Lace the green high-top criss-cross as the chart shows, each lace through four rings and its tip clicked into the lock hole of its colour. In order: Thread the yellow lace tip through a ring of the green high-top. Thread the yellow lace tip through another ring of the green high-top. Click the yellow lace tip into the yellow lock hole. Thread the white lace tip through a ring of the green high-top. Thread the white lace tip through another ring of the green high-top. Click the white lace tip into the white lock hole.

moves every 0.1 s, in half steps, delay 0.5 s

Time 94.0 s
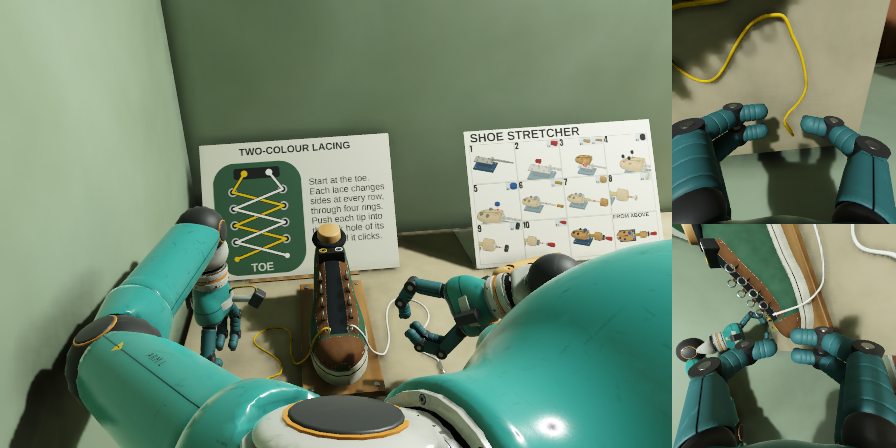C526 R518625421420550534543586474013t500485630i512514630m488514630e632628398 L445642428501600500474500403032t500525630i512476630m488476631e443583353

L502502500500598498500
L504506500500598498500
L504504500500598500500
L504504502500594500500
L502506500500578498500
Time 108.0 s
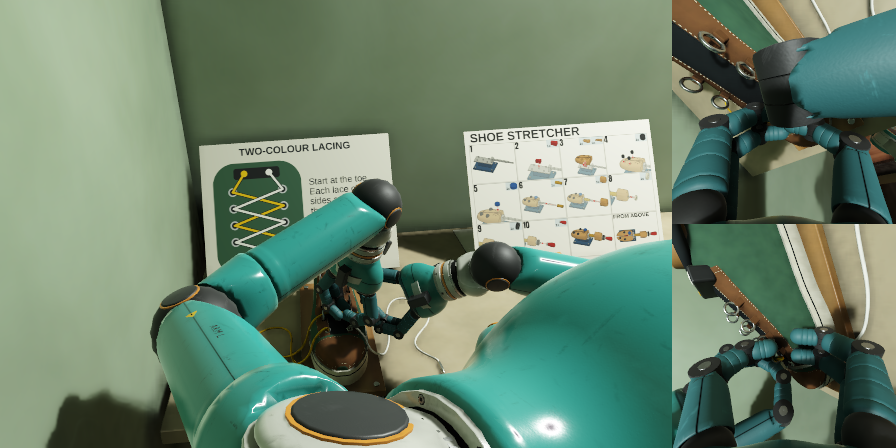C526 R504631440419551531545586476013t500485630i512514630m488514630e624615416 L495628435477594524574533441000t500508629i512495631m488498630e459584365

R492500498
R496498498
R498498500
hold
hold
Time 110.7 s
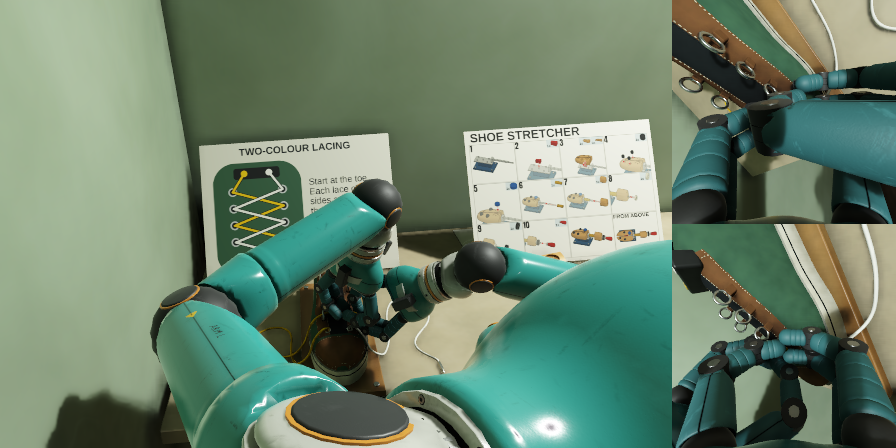C526 R499631437424555534547583469000t500493629i512504630m488506631e617618416 L495628435477594524574533441001t500510629i512492630m488492630e459584365

Rt500503498m500495497
Rt500502499i500499500m500496498
hold
R500500500 L498498498
R502502500i500499499m500495497 L498496498
R508502500m500496498 L496492496500500498500
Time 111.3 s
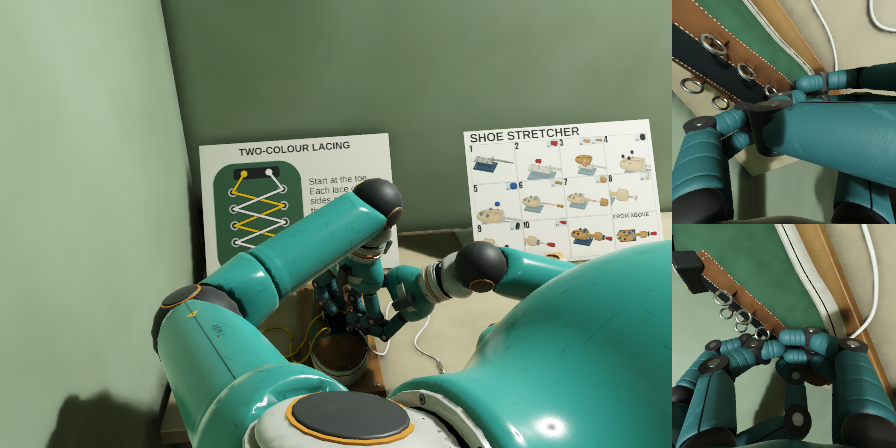C526 R500631437424555534547583469000t500493629i512503629m488507631e617618416 L495628435477594524574533441013t500516629i512485630m488486631e460584365

R514504502m500496498 L490484492500498498500
R520506502 L482476488500492494500
R526506500498500496500 L474470484500486486500
R538506503494498488500 L468470483502478476500
R548506503490498478500e524464520 L466476487505470466500
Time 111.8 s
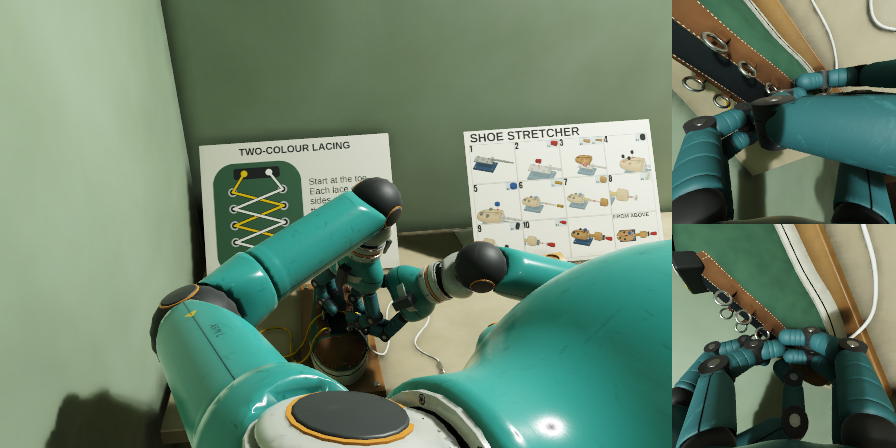C526 R500631437424555534547583469000t500493629i512503630m488506631e618617416 L495627434477594524574533441013t500516629i512485630m488486631e459583365

R552508505489496470500e516456526 L468484493505464460500
R550508503489496466500e509452530 L472488496503462460500
R538504503492496474500e504462524 L480492496503472470500
R518502500496498488500e500484510 L492498498502486486500
R506500500498500496500
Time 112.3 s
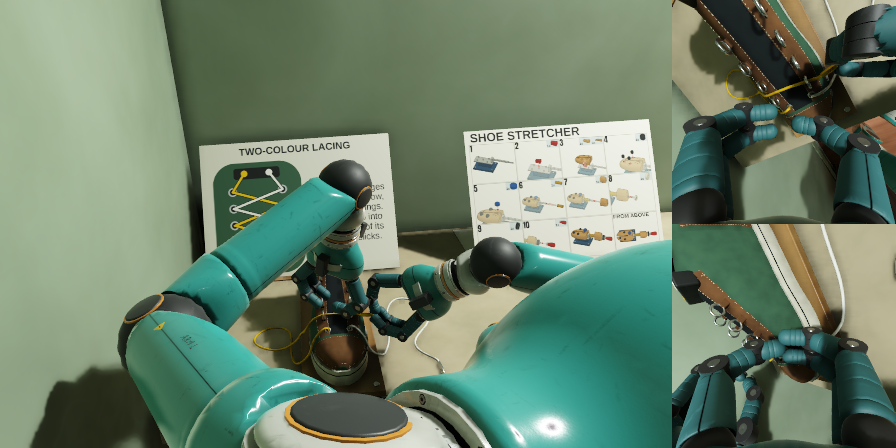C526 R510633438429563531554577466000t500493629i512503629m488506631e624613418 L488619430491597523588519456013t500516629i512485630m488486631e450584359

hold
hold
hold
hold
Le514520502
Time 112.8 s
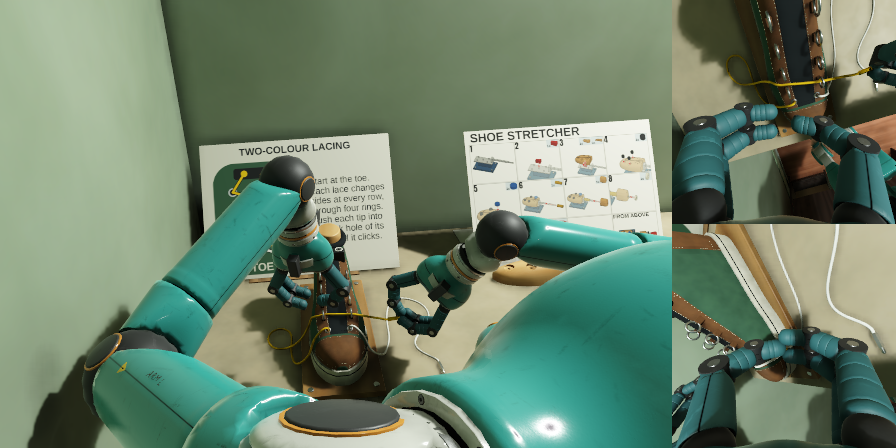C526 R518635438441577525568564464000t500493629i512503629m488506631e626605422 L484618430508596525597499475013t500516629i512485630m488486631e446588353

Le526536504
L502500500e528538506
Le518522504
R500500502 L500500500
hold
hold
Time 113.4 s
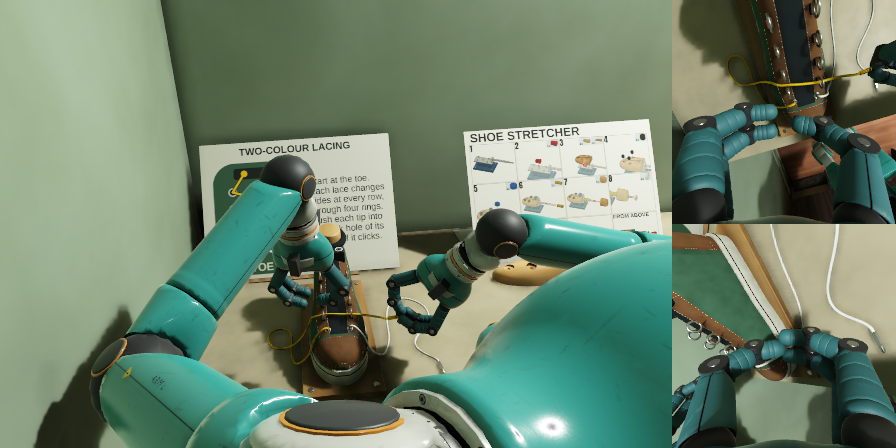C526 R518634438441577525568564464000t500493629i512503629m488506631e626605422 L484618430507596525597499475013t500516629i512485630m488486631e449592354

hold
R520504500494498486500 L490498498502484482500e478498484
R542508503490496472500 L480496496505468466500e471510468
R548508503489496466500 L476496494505464460500
R550510503489496466500 L480500492505464458500
R554514505489496466500 L482506492503462460500
